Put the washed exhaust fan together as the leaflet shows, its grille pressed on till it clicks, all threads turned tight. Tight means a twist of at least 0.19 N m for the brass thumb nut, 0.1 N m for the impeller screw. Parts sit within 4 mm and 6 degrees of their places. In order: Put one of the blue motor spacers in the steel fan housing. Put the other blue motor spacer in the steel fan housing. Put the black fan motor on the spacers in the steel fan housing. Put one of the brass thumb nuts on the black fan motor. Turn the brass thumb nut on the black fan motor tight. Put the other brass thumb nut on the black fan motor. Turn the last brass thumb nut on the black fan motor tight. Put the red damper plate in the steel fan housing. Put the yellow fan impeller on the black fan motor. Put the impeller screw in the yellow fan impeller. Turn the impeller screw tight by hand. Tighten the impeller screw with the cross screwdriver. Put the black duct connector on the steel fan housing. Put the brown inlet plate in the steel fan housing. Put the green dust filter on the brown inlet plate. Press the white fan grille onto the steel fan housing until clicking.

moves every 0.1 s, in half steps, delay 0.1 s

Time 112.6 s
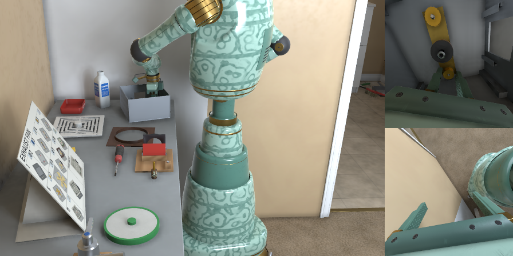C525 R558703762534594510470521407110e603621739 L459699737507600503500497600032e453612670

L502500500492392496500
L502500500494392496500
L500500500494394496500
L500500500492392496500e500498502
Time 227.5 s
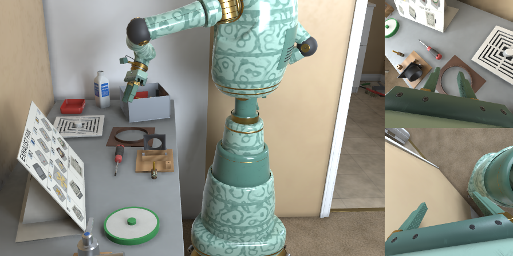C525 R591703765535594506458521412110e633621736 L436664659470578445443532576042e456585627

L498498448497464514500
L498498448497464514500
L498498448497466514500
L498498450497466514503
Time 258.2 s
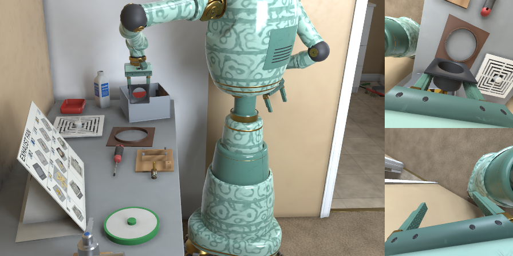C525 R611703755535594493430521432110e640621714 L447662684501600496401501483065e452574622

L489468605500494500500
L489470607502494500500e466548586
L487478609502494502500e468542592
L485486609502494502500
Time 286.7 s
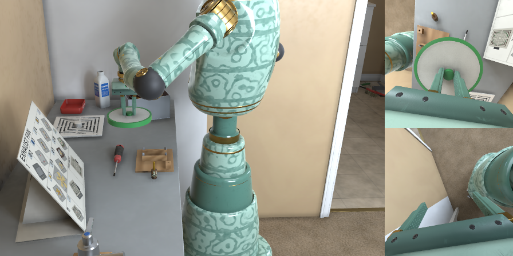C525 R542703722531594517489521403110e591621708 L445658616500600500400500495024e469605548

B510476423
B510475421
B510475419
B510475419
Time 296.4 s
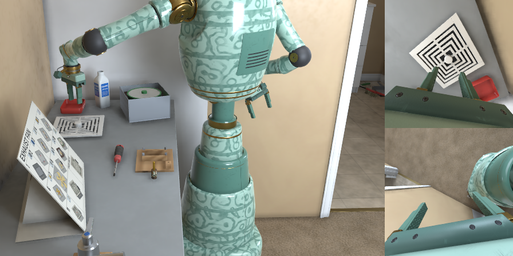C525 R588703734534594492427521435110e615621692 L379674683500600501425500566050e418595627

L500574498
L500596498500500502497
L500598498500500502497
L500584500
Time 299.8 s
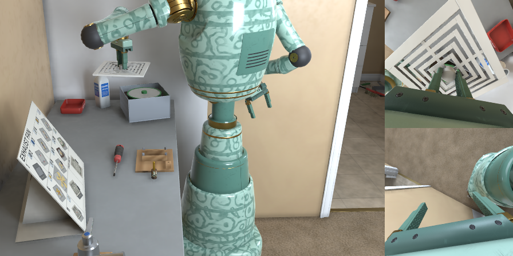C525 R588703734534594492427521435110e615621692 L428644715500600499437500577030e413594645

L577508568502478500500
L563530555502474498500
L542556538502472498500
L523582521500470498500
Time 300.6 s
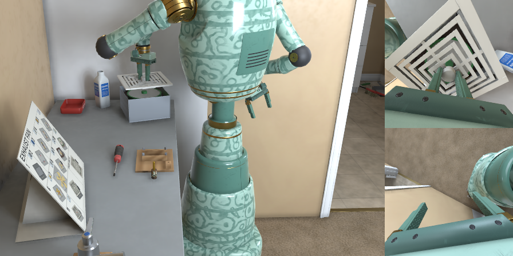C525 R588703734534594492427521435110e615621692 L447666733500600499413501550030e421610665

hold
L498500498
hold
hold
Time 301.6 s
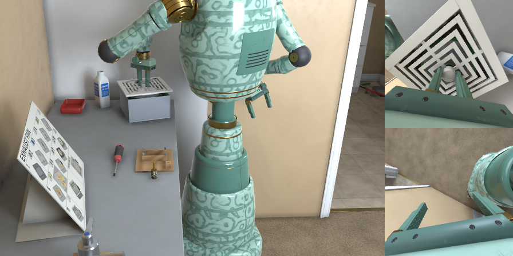C525 R588703734534594492427521435110e615621692 L446671732500600500413500549030e422612664

L502510500
L502510500
L500510500
L500510500
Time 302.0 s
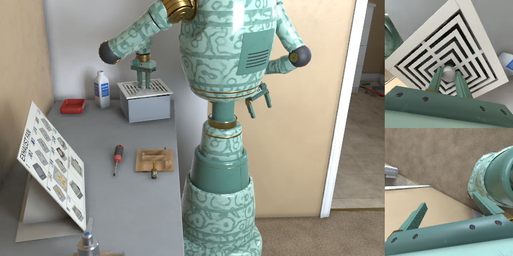C525 R588703734534594492427521435110e615621692 L447674732500600500413500549030e423614664

L500508500
L500506500
L500504500
L500498500500500500500
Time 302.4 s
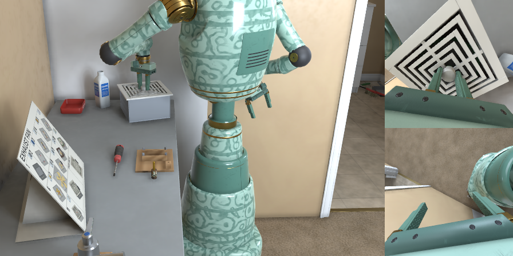C525 R588703734534594492427521435110e615621692 L446676732499600500413500549030e424614664

hold
hold
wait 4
L500502500
L502506500
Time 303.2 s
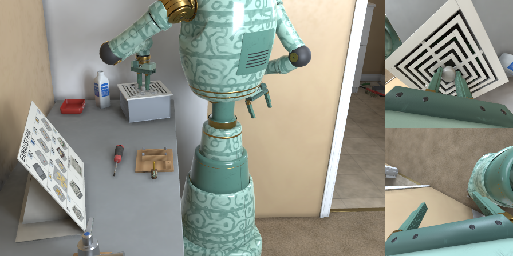C525 R588703734534594492427521435110e615621692 L446676732500600500413500549030e424614664

L502508500
L500512500
L500516500
L500520500
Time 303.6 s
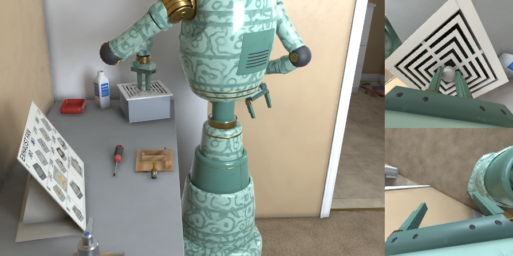C525 R588703734534594492427521435110e615621692 L446676732499600500413500549030e424614664

L500522500
L500526500
hold
hold
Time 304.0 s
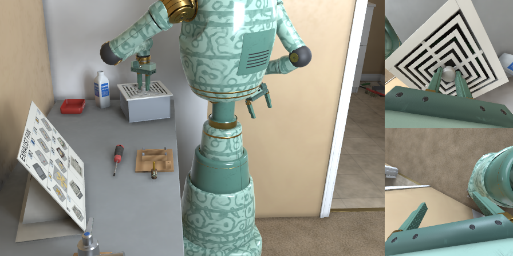C525 R588703734534594492427521435110e615621692 L446676732499600500413500549030e424615664

hold
L500518500
L500510500
L500504500
L500496500
L500494502
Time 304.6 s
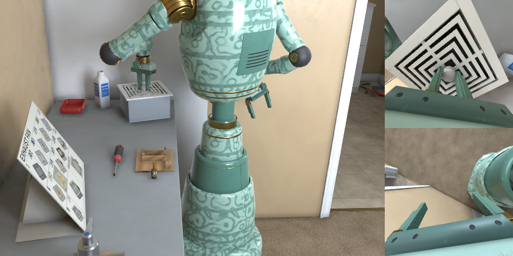C525 R588703734534594492427521435110e615621692 L446676732499600500413500549030e424615663

hold
L500492502
hold
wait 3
L500496500500500500525
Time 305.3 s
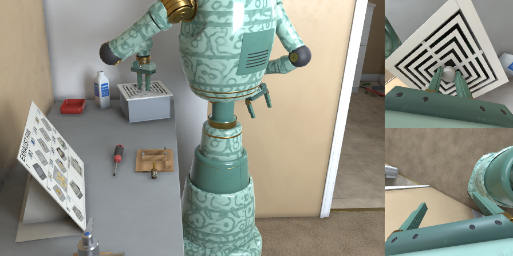C525 R588703734534594492427521435110e615621692 L446676732499600500413500549030e424614663

hold
L502482498
L502462498
L500430498
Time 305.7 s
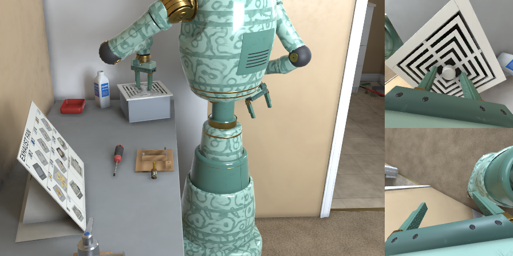C525 R588703734534594492427521435110e615621692 L447673732499600500413499549055e423614664

L500406498
L502400498
L502408498
L500434498
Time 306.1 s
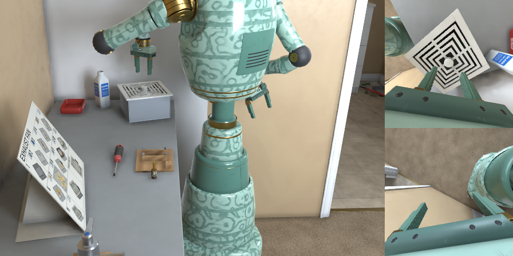C525 R588703734534594492427521435110e615621692 L447654732499600501413499549055e417604665

L500458498
L500482498
L500494500
hold
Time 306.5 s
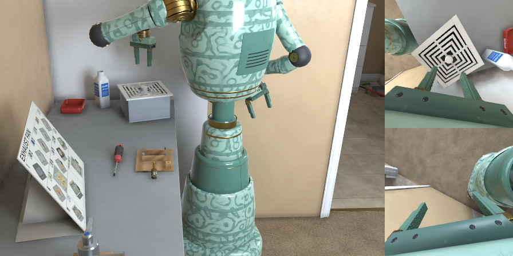C525 R588703734534594492427521435110e615621692 L446646732499600500413499549055e414598667

hold
hold
hold
hold
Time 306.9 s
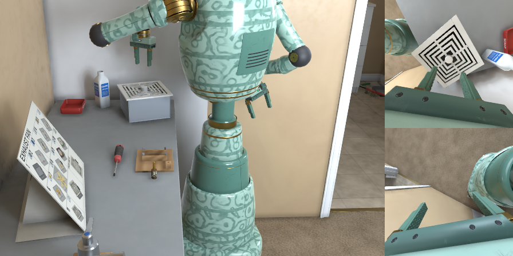C525 R588703734534594492427521435110e615621692 L446646732499600500413499549055e414597667

hold
hold
hold
hold
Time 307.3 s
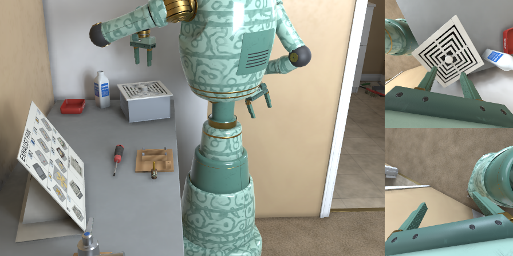C525 R588703734534594492427521435110e615621692 L446646732499600500413499549055e414597667

done
